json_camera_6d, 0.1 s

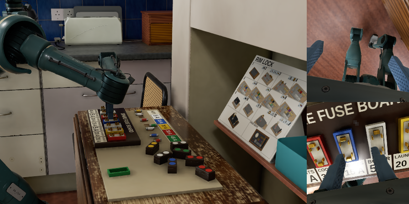R -168 45 1551, 0 96 28, 23 27 -93, 44. L -565 -254 1675, -1 96 27, 80 17 -57, 110. Base. Camera 1294, 1 -96 -27
{"right": {"position": [-0.168, 0.045, 1.551], "rotation": [0.973, -0.063, 0.224, 0.233, 0.275, -0.933], "gripper": 0.044}, "left": {"position": [-0.565, -0.254, 1.675], "rotation": [0.595, -0.216, 0.774, 0.804, 0.166, -0.572], "gripper": 0.110}, "base": [0.000, 0.000, 0.000]}

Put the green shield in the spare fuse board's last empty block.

{"right": {"position": [-0.159, 0.060, 1.499], "rotation": [0.970, -0.064, 0.232, 0.241, 0.266, -0.933], "gripper": 0.044}, "left": {"position": [-0.565, -0.254, 1.675], "rotation": [0.595, -0.216, 0.774, 0.803, 0.167, -0.571], "gripper": 0.110}, "base": [0.000, 0.000, 0.000]}
